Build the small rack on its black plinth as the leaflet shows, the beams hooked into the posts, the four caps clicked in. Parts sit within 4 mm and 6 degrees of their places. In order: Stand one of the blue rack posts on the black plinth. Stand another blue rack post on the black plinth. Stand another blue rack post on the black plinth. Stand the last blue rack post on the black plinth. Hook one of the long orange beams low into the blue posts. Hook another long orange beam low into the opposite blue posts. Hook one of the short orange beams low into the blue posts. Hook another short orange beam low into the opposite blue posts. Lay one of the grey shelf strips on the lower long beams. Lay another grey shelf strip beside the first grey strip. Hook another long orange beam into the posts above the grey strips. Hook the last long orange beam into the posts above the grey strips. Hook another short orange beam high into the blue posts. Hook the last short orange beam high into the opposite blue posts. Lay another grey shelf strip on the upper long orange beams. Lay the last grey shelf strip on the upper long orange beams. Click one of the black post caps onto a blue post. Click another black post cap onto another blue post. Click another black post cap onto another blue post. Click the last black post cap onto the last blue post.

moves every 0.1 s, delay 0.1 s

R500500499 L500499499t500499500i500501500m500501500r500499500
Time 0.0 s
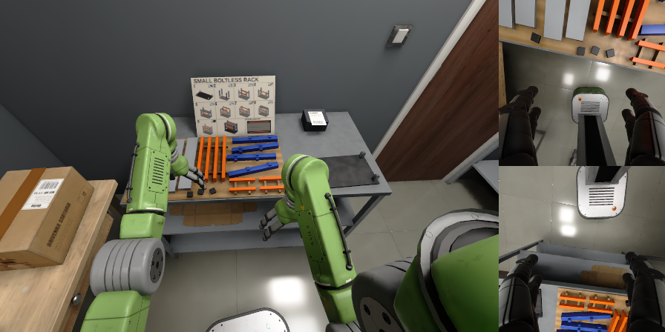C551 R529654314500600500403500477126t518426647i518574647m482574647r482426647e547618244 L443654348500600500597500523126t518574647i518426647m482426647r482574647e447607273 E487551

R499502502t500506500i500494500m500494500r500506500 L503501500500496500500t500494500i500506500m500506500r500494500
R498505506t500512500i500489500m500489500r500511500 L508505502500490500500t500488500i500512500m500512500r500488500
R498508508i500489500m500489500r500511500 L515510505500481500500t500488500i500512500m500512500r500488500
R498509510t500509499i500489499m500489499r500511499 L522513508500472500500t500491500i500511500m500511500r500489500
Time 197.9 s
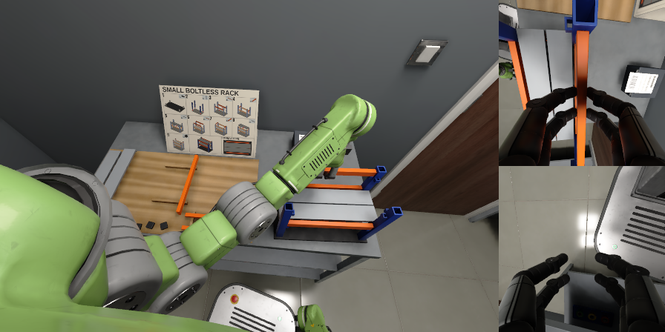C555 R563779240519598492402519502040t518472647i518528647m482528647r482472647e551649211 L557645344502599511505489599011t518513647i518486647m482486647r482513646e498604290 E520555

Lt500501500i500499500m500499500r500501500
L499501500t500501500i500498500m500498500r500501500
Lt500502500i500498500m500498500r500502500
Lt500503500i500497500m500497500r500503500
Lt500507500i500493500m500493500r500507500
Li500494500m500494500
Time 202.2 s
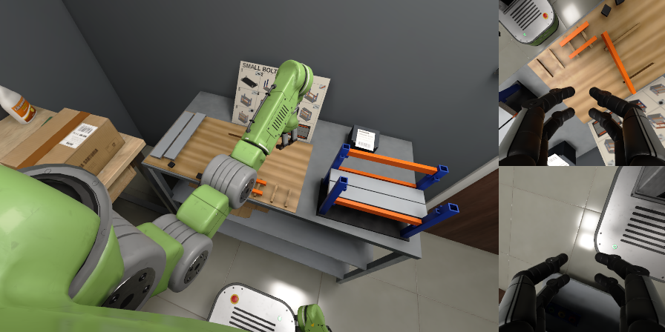C555 R563779241519598492402519502040t518472647i518528647m482528647r482472647e551649212 L527644376497600508446492584020t518518647i518482647m482482646r482519647e490603308 E520555

hold
hold
hold
hold
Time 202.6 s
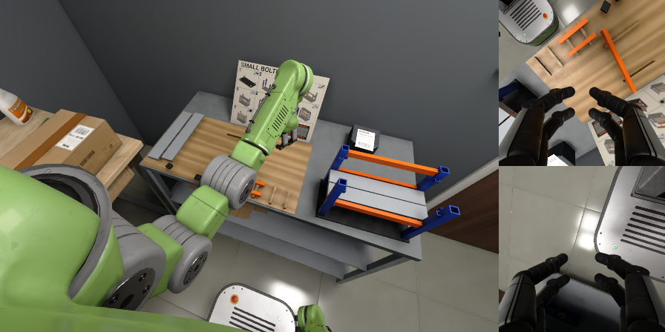C555 R563779240519598492402519502040t518472647i518528647m482528647r482472647e551649211 L526644375497600508446492584020t518518647i518482647m482482646r482519647e489603307 E520555

hold
hold
R500500501
L498500500500499500500
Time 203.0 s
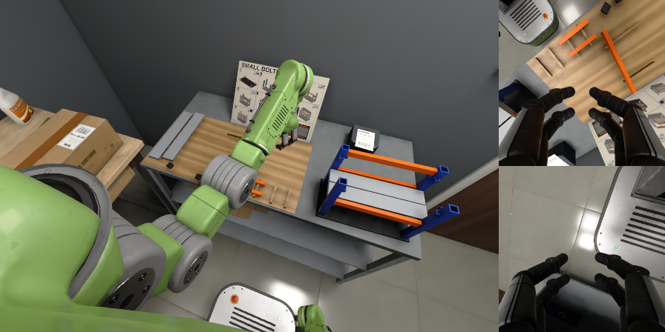C555 R563779240519598492402519502040t518472647i518528647m482528647r482472647e551649211 L526645375497600508446492584020t518518647i518482647m482482646r482519647e489603307 E520555

L493503502500497500500
L488507506500494499500
L481513512499490499500
L474518518498486499500
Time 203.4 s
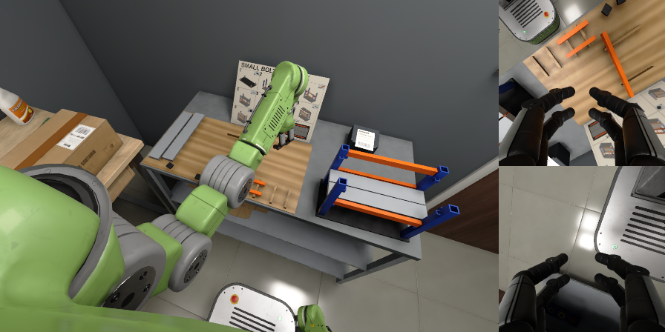C555 R563779240519598492402519502040t518472647i518528647m482528647r482472647e551649211 L522648379497600507439493579020t518518647i518482647m482482646r482519647e487605309 E520555

L467524522498482498500
L461527524498479498500
L460527522498479498500
L461526519499480498500
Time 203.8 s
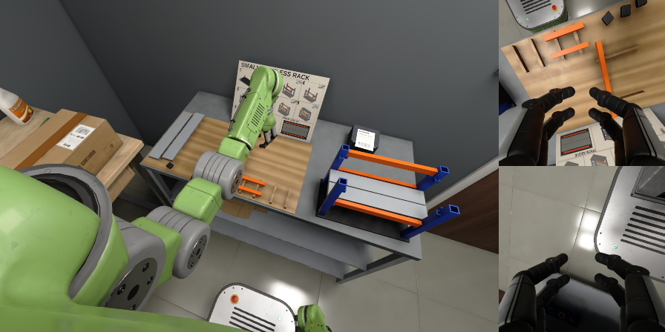C555 R563779240519598492402519502040t518472647i518528647m482528647r482472647e551649211 L506660388498600502418498558020t518518647i518482647m482482646r482519647e480608315 E520555

L465523516499482499500
L471520512499486499500
R500500499 L481519508500491499500
L489519504500494500500
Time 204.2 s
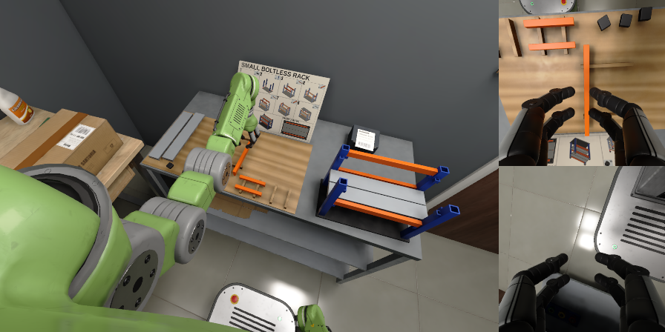C555 R563779240519598492402519502040t518472647i518528647m482528647r482472647e551649211 L494669394500600499408500539020t518518647i518482647m482482646r482519647e475611320 E520555

L495515501
L499510499
L500505498
hold
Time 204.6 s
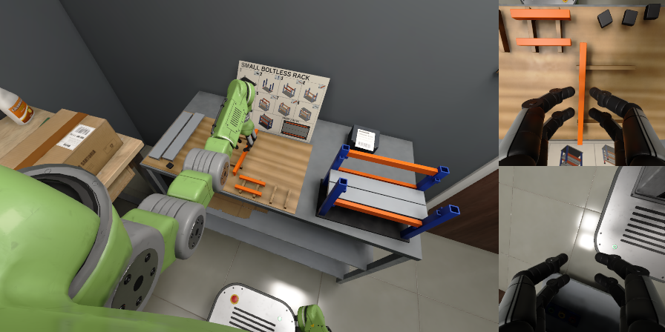C555 R563779240519598492402519502040t518472647i518528647m482528647r482472647e551649211 L493675395500600499407500537020t518518647i518482647m482482646r482519647e474612320 E520555

L500499499
hold
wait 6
L501499498
hold
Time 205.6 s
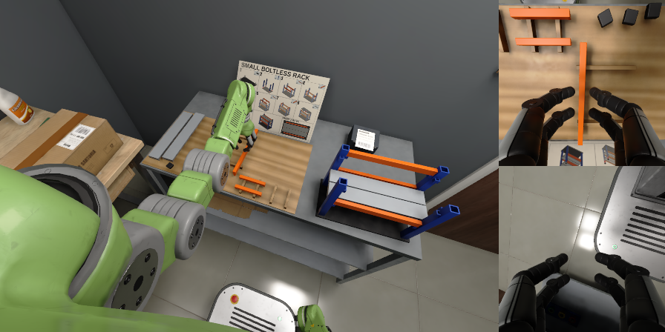C555 R563779240519598492402519502040t518472647i518528647m482528647r482472647e551649211 L493675395500600499407500537020t518518647i518482647m482482646r482519647e474612320 E520555

hold
hold
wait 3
L500505499
L499512499
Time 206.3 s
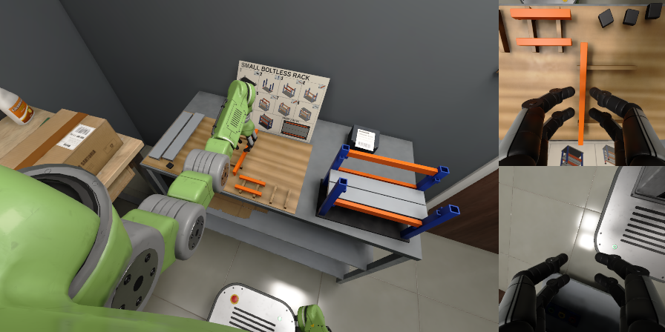C555 R563779240519598492402519502040t518472647i518528647m482528647r482472647e551649211 L493675395500600499407500537020t518518647i518482647m482482646r482519647e474612320 E520555

L499518499501500499500
L499521499
L499520499
L499517500
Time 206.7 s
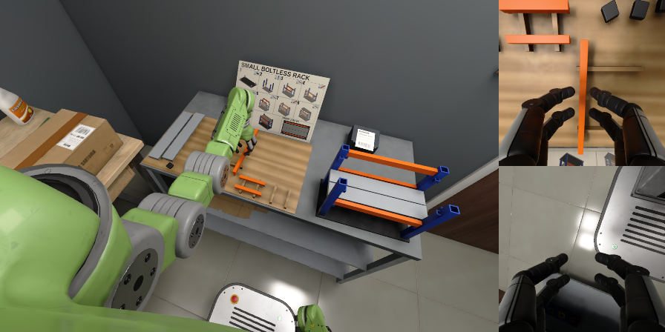C555 R563779240519598492402519502040t518472647i518528647m482528647r482472647e551649211 L493683395500600500407500537020t518518647i518482647m482482646r482519647e474614320 E520555

L500515499
L500514498
L500510499
L500508499
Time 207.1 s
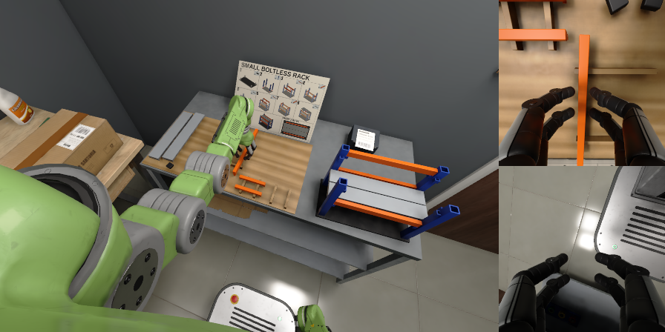C555 R563779240519598492402519502040t518472647i518528647m482528647r482472647e551649211 L493690395500600500407500537020t518518647i518482647m482482646r482519647e474615321 E520555

L500504499
hold
hold
hold
Lt500494500i500505500m500505500r500495500
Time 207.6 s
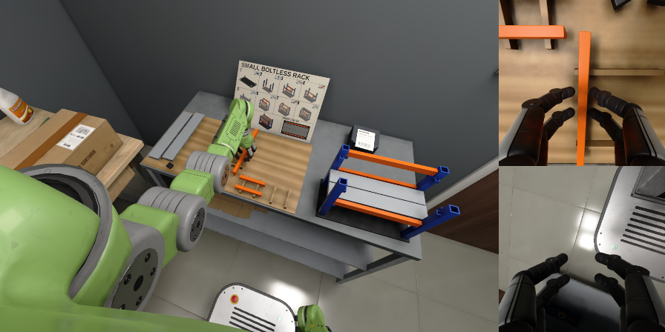C555 R563779240519598492402519502040t518472647i518528647m482528647r482472647e551649211 L493692395500600500407500537020t518518647i518482647m482482646r482519647e474615321 E520555

hold
Lt500494500i500505500m500505500r500494500
Lt500500499i500505500m500505500r500494500
Li500501500m500501500r500494500
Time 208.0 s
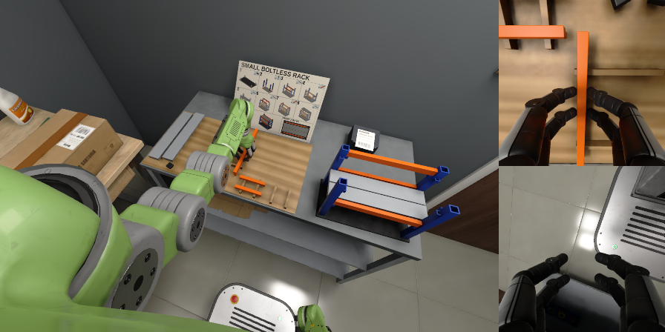C555 R563779240519598492402519502040t518472647i518528647m482528647r482472647e551649211 L493692395500600500407500537012t518513647i518486647m482486647r482514647e474615321 E520555

Lt500493497i500507497m500507497r500493497
Lt500482493i500522490m500521490r500478489
Lt500474487i500534479m500534479r500466478
L499496499t500473484i500539475m500538475r500463475
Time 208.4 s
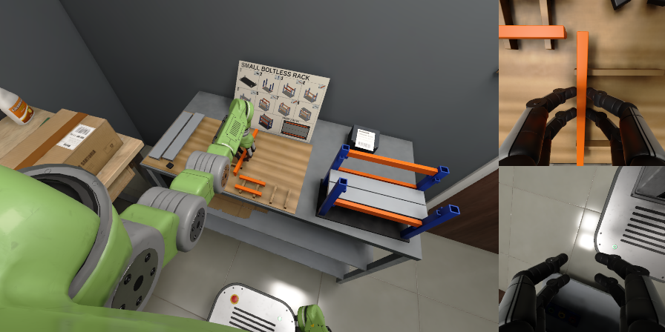C555 R563779240519598492402519502040t518472647i518528647m482528647r482472647e551649211 L493692395500600500407500537008t518511646i518487646m482487646r482511646e474615321 E520555

L499490499t500474485r500464476
L500482499m500537477
L500475499
L504469497500502500500
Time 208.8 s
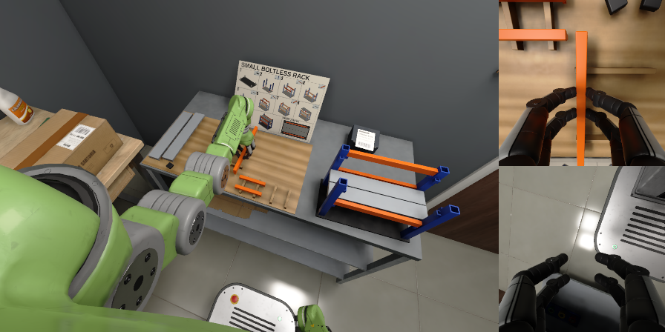C555 R563779239519598492402519502040t518472647i518528647m482528647r482472647e551649211 L493685395501600500407500537007t518510646i518487646m482488646r482511646e474615320 E520555

L509463495500504500500
L521460491501507499500
L536460485501512499500
L545462480500515499500
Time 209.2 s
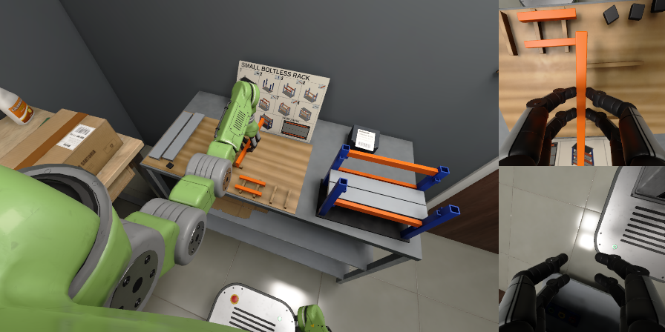C555 R563779239519598492402519502040t518472647i518528647m482528647r482472647e551649211 L502669391502600502412501547007t518510646i518487646m482488646r482511646e478613317 E520555

L549463478500516499500
L549464477500516499500
L548464475500516499500
L547464475499516500500e523477494
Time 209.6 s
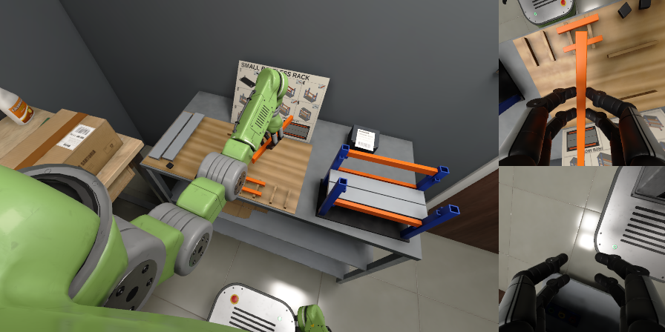C555 R563779240519598492402519502040t518472647i518528647m482528647r482472647e551649211 L523654382503600502425501566007t518510646i518487646m482488646r482511646e486608313 E520555

Re500500500 L548464474499516500500t500474485r500465478e525473494
L548465472500517500500e525474493
L547468470499517501500e526476492
L547468469499517501500e527474492
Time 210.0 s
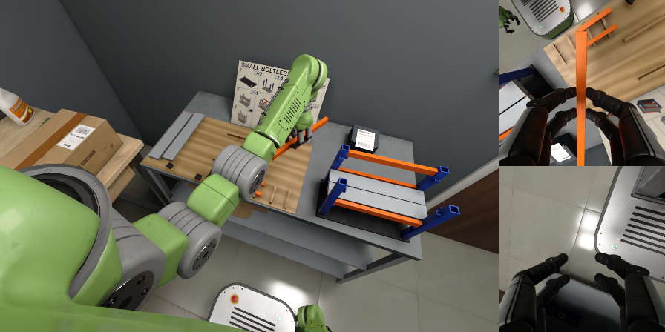C555 R563780240519598492402519502040t518472647i518528647m482528647r482472647e551649211 L544640370502600500444501583007t518510646i518487646m482488646r482511646e498597310 E520555

Re500501498 L547471468499517501500e527473491
L547473466500518500500e527474489
L546476464500519500500
L545478461500520501500
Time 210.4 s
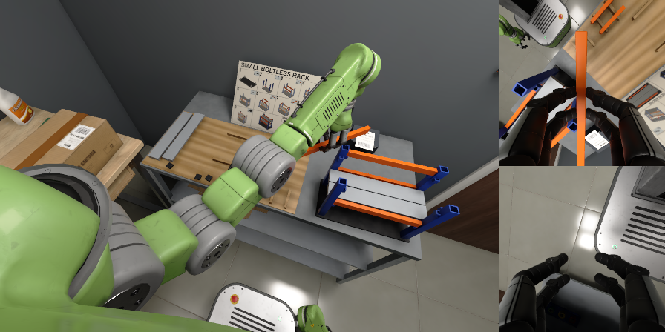C555 R562780240519598492402519502040t518472647i518528647m482528647r482472647e550649211 L565628356500600499469501595007t518510646i518487646m482488646r482511646e510585305 E520555

L544484459500520501500
L543488458500521500500
L541492456500523499500
L537497456500523498500
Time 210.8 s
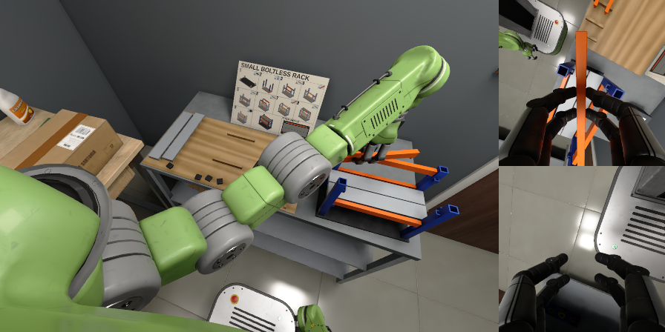C555 R562780240519598492402519502040t518472647i518528647m482528647r482472647e550649211 L584623337498600500501500600007t518510646i518487646m482488646r482511646e521578297 E520555

L532501459500521498500
L524505468500517498500
L516511477500512498500
L508515487500507498500
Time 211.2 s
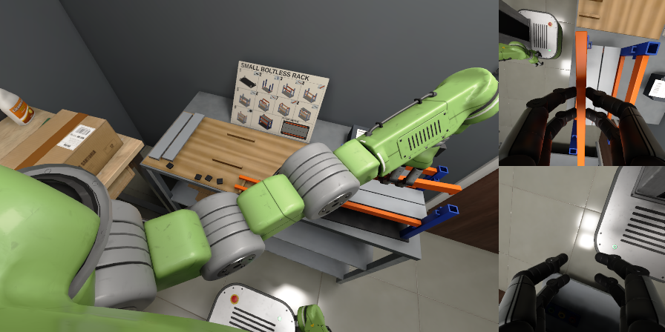C555 R562780240519598492402519502040t518472647i518528647m482528647r482472647e550649212 L596626323499600500527500596007t518510646i518487646m482488646r482511646e527578291 E520555

L501514495
L498509499
hold
hold
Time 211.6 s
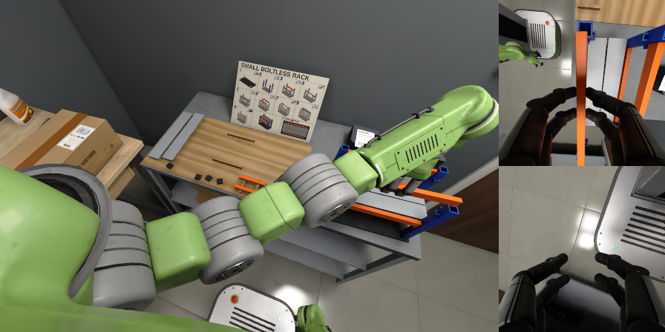C555 R562780240519598492402519502040t518472647i518528647m482528647r482472647e550649211 L597631322500600500530500596007t518510646i518487646m482488646r482511646e527581290 E520555

hold
hold
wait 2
L497499500t500473484i500539475r500466479
hold
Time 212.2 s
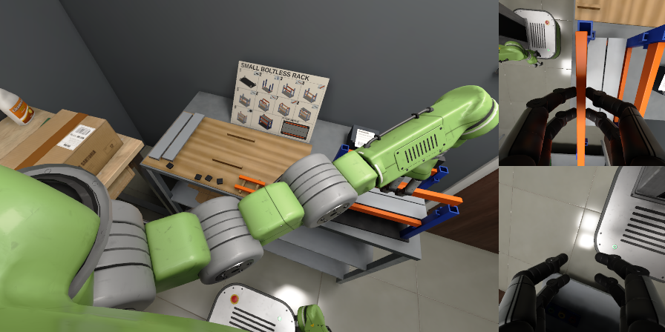C555 R562780240519598492402519502040t518472647i518528647m482528647r482472647e550649212 L597631322500600500530500596007t518510646i518487646m482488646r482511646e527582290 E520555

hold
hold
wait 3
L498502500499502501500
L499505501498503501500
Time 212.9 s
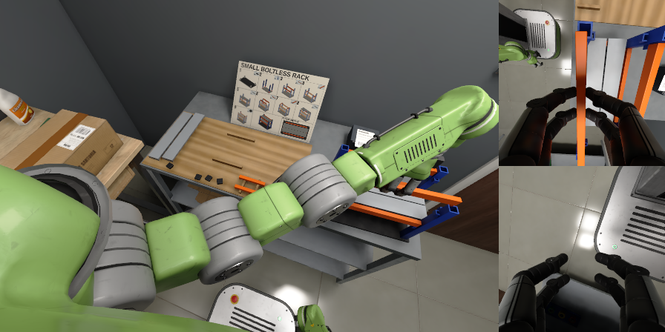C555 R562780240519598492402519502040t518472647i518528647m482528647r482472647e550649212 L596631322500600499531501595007t518510646i518487646m482488646r482511646e528581290 E520555

L499506501
L499508500
L498510500
L498512499
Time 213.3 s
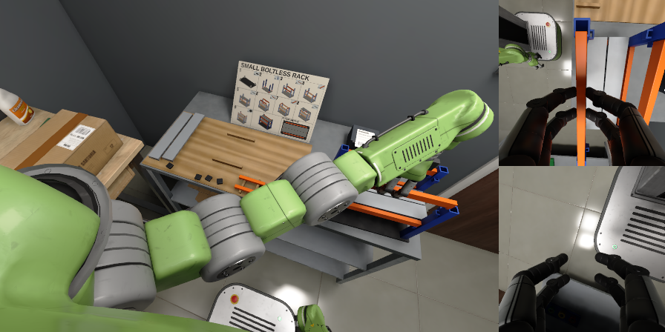C555 R562780240519598492402519502040t518472647i518528647m482528647r482472647e550649212 L597636323499600498532502595007t518510646i518487646m482488646r482511646e528583291 E520555

L498512499
L498512499
L499510499
L499508499
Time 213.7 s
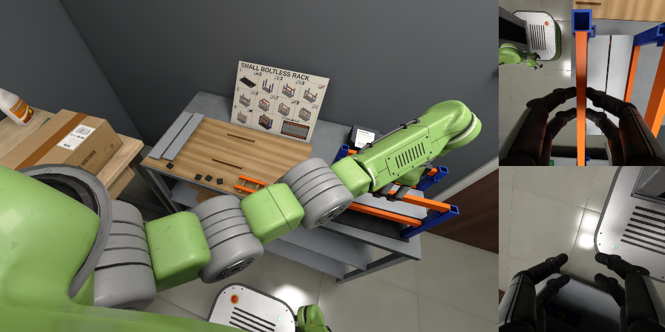C555 R562780240519598492402519502040t518472647i518528647m482528647r482472647e550649212 L597641323499600498532502595007t518510646i518487646m482488646r482511646e528586291 E520555

L498506499
L498506499
L498505499
L498504499i500539474r500466480
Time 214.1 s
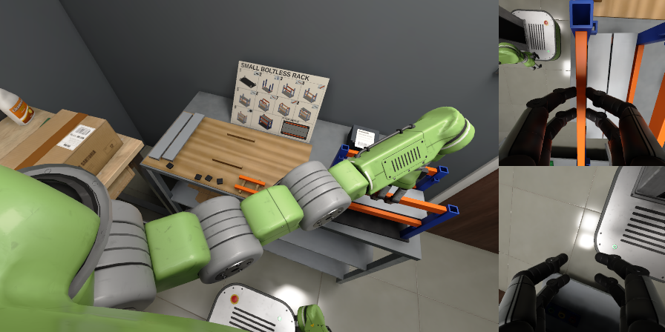C555 R562780240519598492402519502040t518472647i518528647m482528647r482472647e550649212 L597644323499600498532502595007t518510646i518487646m482488646r482511646e527588291 E520555

L499502499
hold
L498501499
hold
Lt500479488i500531482m500529484r500474486
